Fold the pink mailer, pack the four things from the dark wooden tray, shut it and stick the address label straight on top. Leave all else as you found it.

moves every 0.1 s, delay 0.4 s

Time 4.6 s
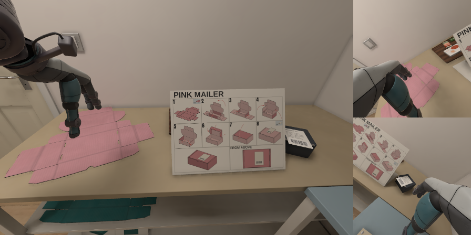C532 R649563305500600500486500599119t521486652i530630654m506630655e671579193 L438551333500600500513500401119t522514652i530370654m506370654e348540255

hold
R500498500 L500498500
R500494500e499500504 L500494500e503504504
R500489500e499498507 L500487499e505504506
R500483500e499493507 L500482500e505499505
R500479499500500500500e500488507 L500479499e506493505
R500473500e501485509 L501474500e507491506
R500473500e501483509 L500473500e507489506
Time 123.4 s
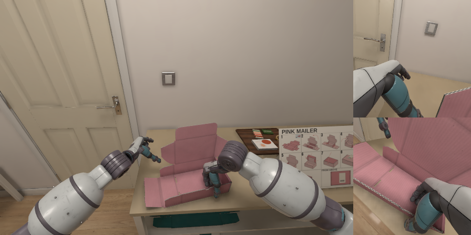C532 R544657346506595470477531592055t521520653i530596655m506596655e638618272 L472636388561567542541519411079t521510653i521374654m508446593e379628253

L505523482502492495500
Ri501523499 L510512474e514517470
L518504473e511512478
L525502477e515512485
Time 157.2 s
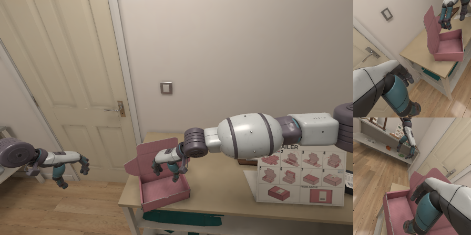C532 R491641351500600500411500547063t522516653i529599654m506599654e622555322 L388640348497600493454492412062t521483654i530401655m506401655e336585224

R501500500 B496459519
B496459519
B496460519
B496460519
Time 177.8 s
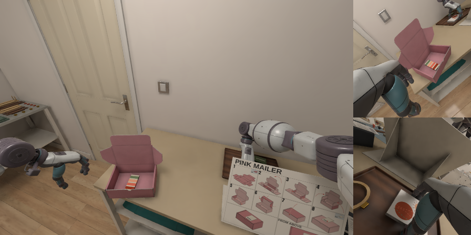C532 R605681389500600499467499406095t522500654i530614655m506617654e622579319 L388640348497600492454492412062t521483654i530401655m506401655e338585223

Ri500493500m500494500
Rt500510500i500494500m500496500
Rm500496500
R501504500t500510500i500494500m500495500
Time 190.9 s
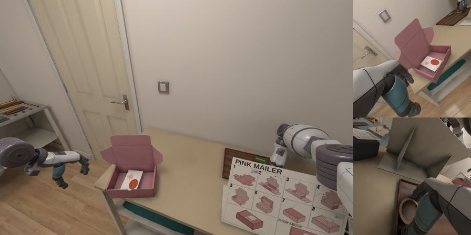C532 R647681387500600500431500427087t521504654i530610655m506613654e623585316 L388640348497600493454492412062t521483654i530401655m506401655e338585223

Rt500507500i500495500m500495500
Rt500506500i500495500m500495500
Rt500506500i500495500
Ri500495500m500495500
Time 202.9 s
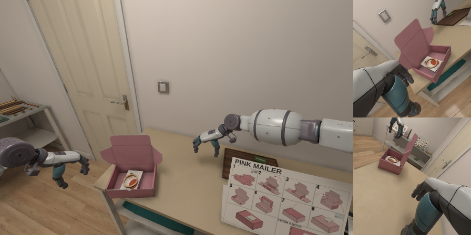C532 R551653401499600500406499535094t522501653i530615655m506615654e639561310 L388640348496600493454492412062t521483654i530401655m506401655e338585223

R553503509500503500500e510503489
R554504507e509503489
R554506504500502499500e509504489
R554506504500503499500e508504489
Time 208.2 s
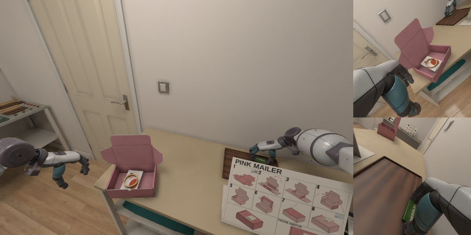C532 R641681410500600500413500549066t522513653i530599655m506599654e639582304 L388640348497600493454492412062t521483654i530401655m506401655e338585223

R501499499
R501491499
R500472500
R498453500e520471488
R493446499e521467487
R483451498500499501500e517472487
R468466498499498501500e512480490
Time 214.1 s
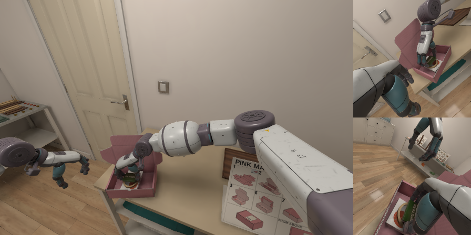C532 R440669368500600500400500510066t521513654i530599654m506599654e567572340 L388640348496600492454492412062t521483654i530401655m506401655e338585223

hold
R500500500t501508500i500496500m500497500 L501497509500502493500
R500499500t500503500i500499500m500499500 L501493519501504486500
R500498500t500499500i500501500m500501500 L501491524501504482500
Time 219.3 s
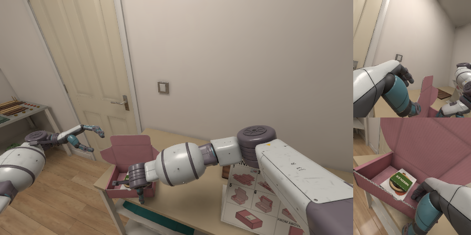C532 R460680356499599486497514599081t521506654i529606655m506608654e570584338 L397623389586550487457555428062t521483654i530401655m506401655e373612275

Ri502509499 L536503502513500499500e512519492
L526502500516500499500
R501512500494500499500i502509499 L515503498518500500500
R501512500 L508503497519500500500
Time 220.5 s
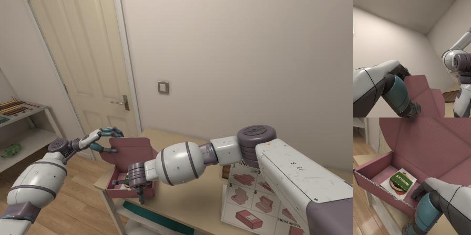C532 R461680355500599484497516599083t521506654i530609655m506610654e571584338 L424625386585550520456586475063t522484654i529400655m506401655e383631265

Ri501507500 L500514503519501500500t493500499i501503500e512506506
R502513500 L500520505518501500500t492501499e514504509
R502514500 L501527507515501500500t491503499i501505500e513503510
L501532508506501500500t492505500e510500510
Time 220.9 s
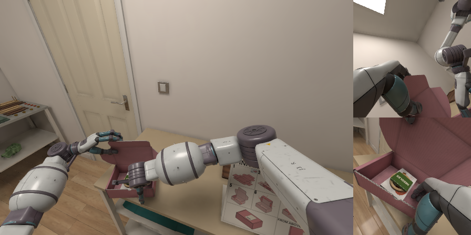C532 R461680356500599484497516599083t521506654i530610654m506610654e570584338 L424626385584543533454589500063t526483654i529399655m506401655e386634264

Ri501506499m499502501 L500534509496501501500t493506500i502507500
L500525509491500501500t495507500i501508499
Ri500506500 L499517507492500501500i501508499
R502513500i500506500 L493506501501500502500t496508500i501508499
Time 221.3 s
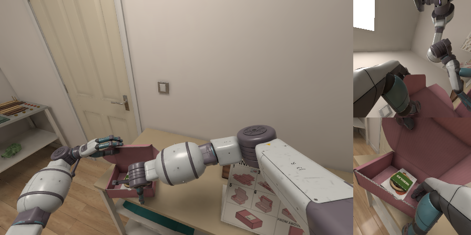C532 R460680356500599484496516599084t521506654i530610655m506610654e571584338 L424633386584533543455586523060t522479653i529397655m506401655e392637267

L484494496510500502500t497507500i500506500m501504500
Rm500502502 L471486491511500501500t498505500m501504499
Ri500506500 L461482489507501500500t500502500m500501500
L457485491497501500500t501500500
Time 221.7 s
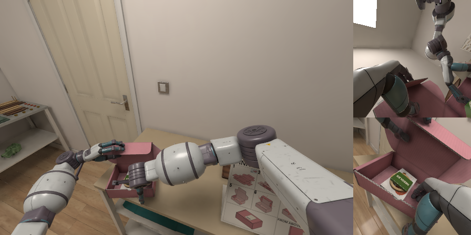C532 R460680356500599485496515599083t521506654i530610654m506609654e570584338 L424640387584536540455588515062t519481653i530400654m505398655e393636268

Ri500506500 L459490495488500500500t502498500i500502500e476483497
L465496500483500500500t502498500i500501500
L473500504482500500500t503497500i499497500
L479503507482500500500t502497500i499496500
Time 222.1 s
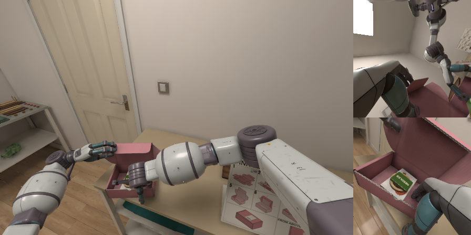C532 R460680356500599484496516599083t521506654i530609654m505609654e571584338 L414635383584531545454585527064t518487653i530404654m506402654e389634266

L481505510481500500500i500496500
Rm500504502 L487506518481500500500
L493508526482500500500
L497508532482500500500
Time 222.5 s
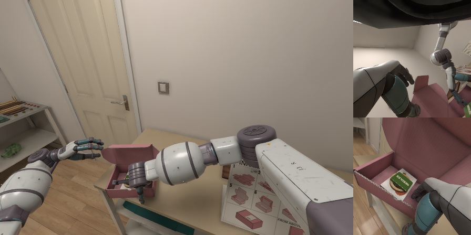C532 R461680356500599484496516599082t521506654i530609655m505609655e571584338 L399632381584541535455589506062t520485653i530404654m506401655e380626267

Rm500504501 L499510534481499500500
L507510531481499501500
L517511526482499501500
Rm501505501 L531513522482499501500
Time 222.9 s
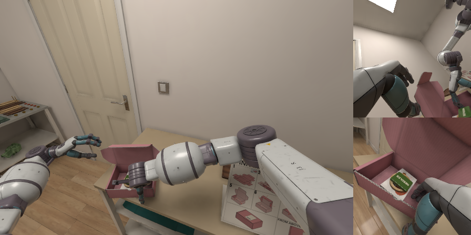C532 R461680356500599484496516599083t521506654i530609655m505609655e571584338 L394634387585547524456588485062t521484653i530401654m506401655e380620275

L538513515483500501500e508514496
L527511498487500500500
L509507482492499500500
L500506474491499499500
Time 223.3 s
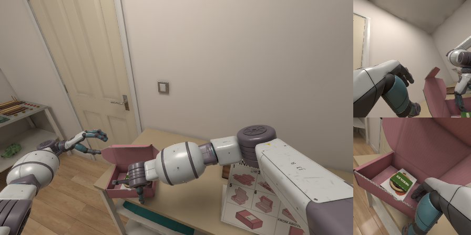C532 R460680356500599484496516599082t521506654i530609655m506609655e571584338 L399638399585551510457580459062t521483653i530401654m506401655e388608292

Rm500505501 L502506474488499499500
L509508479485499499500
L515508484484500499500t503501501
Rm501505501 L522507491483500498500t505501501
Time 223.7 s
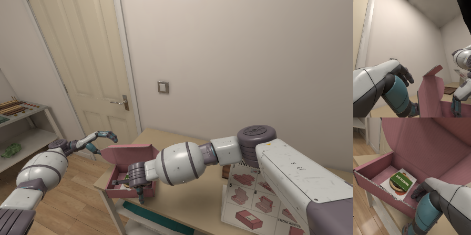C532 R460680355499599484496516599082t521506654i530609655m506609654e570584338 L408641397585553500456572447062t521483653i530401654m506401655e385616284

L526506497484500498500t507501501e497505490
L526503500493500499500t507500501e500506493
L521499501504499500500
L518498502512499500500
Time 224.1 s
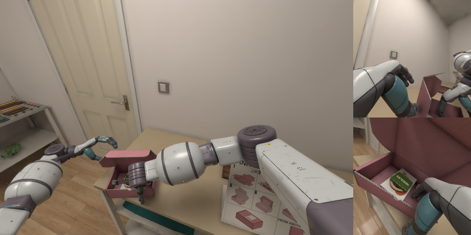C532 R461680356500599484497516599083t521506654i530609655m506609654e571584338 L412643387585551489456558431062t517483653i530401654m506401655e380624270

L514498503517500500500t502498500
L513498504518500499500
L511498504517500499500t500497500
Ri499505499 L509498505517500500500
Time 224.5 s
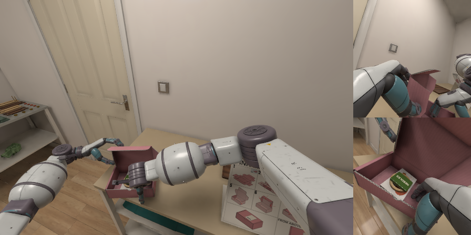C532 R461680356500599484497516599083t521506654i530609655m506609654e571584338 L422643386585550487457555429063t523485654i530401654m506401655e381627268

L507498505517500500500t499497500
L505500505514500500500t498497499i500500501
Ri499505500 L504501504510500500500t498497499
Rm501506502 L503501503506500500500t497497499
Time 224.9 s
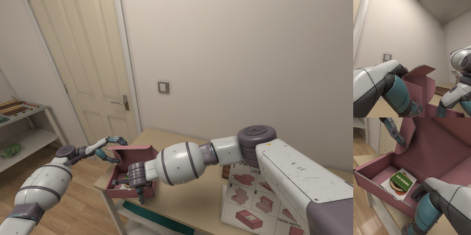C532 R461680356500599484497516599083t521506654i530610655m506609654e571584338 L426641387585552498457569443063t524485654i530401654m506401655e384630267

hold
hold
Lt498497500
hold
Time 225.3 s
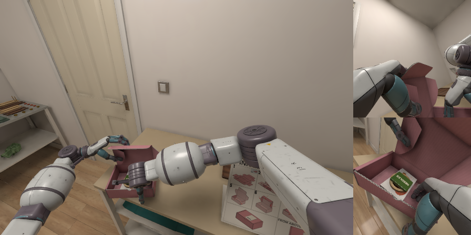C532 R461680356500599484496516599083t521506654i530609654m506609654e571584338 L429640389585552510456579458063t523484653i530401655m506401655e388633267

Li500500499
Ri499505501 Lt498498500
hold
hold
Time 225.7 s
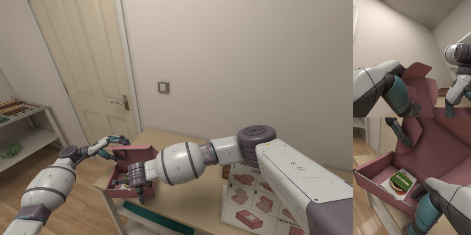C532 R461680356500599484496516599083t521506654i530610654m506609654e571584338 L429640389585552511456580460062t522483653i530401655m506401655e389633267

R502514499
Ri499505499
Li500501500
L498502502498501500500t500497500i500502500m500503500
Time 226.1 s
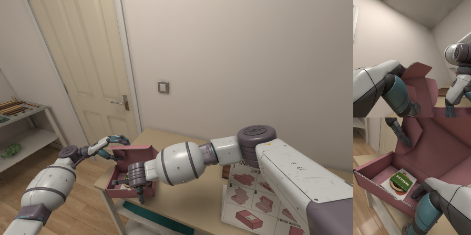C532 R460680356500599484496516599083t521506654i530609655m506610655e571584338 L429640389585552511456580459062t521483653i530401654m506401655e388633267

L496504503491501499500t500494500i500506500m500506500e493493502
L494505503484500499500t500491500i500509500m500509500e491491502
Ri499504500 L493506502482500499500t500501500i500511500m500510500e491492501
L493505502482500500500i500502500m500505500e492492501
L493507501481500500500t499499500i501500500m500501500e492492501
L493506501481500500500t500483498i500505499m500503499e493492502
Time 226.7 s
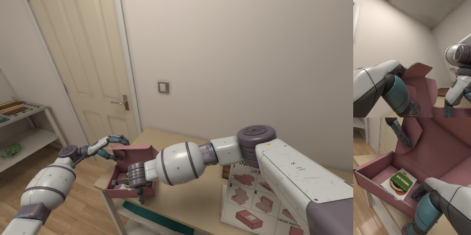C532 R460680356500599484496516599083t521506654i530610655m506610655e570584338 L429640389585552507456578455058t521481653i530402654m506404655e387632268

Rm500505501 L493508501482500500500t501470494i500515497m500507497e493492502
Ri499504499 L487507501484499500500t502467491i500521495m500509496e492491503
L471506501488500500500t501480494m500506498e491487505
Rm500504501 L456504501492500500500t500490497i500515496m500508499e490483510
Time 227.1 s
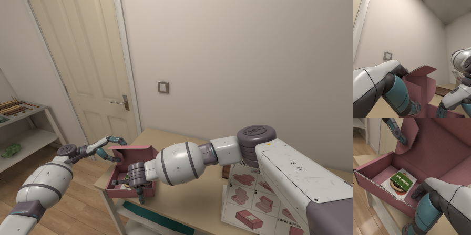C532 R460680356500599484496516599083t521506654i530610655m506610655e570584338 L426642388586551493457564436051t522481653i530408655m506412655e384628269

L447503503t497500501i500508499m500505501e491479514
L450502503497498502500t497505503i500503500m500502501e491479512
L468503500495496507500t498519506i500485505m500490503e484487494
Ri500503501m501505502 L487503496492493512500i500486504e477495477
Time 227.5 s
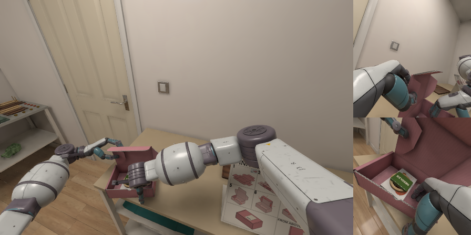C532 R460680356500599484496516599083t521506654i530610654m506610654e570584338 L420644387586548482457547423012t525453648i530421652m506420651e380624270

R503514498i500504501m501505502 L497504496493494511500e481500476
L499501499497497505500
R502514499 Lt500502500
hold
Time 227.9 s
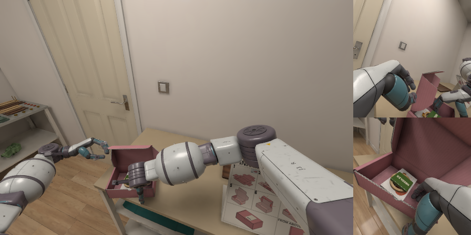C532 R461680356500599484496516599083t521506654i529609654m505609654e571584338 L401644387585549481459541419014t522458651i530424652m506422653e376617273

hold
hold
L500502500497497504500
L501503498494494508500
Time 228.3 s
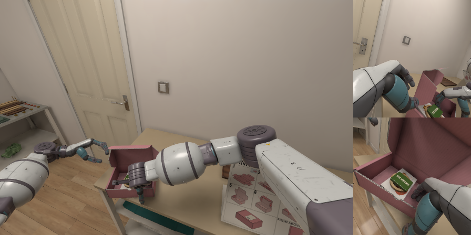C532 R460680356500599485496515599083t521506654i530609655m506610655e571584338 L400645385581556482460531414034t521469653i530415655m506415654e371617267

L501503495492493511500
L502504494491492512500
L502503494490491512500
Ri500504499 L501504493490491513500
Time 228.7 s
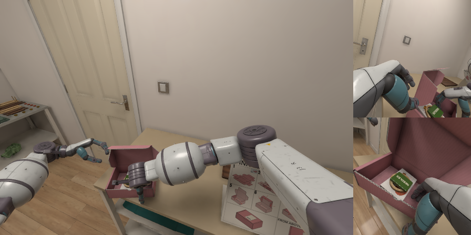C532 R460680356500599485496515599083t521506654i530609655m506609655e571584338 L400645385580557483460529413034t521469653i530415655m506415654e370617266

L500504493491491513500
L500504494491491513500
L501504493490491513500
Rm500505502 L503506491491492512500e485480492
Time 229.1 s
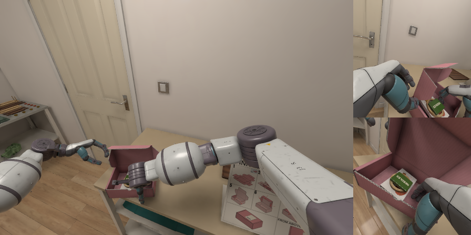C532 R460680356500599485496515599083t521506654i530609655m506609655e571584338 L401646382571568483467511406034t521469653i530415655m506415654e362613257

L511516484493494509500
L518527479496496506500
L519530479
Ri499504501 L514521486499500501500
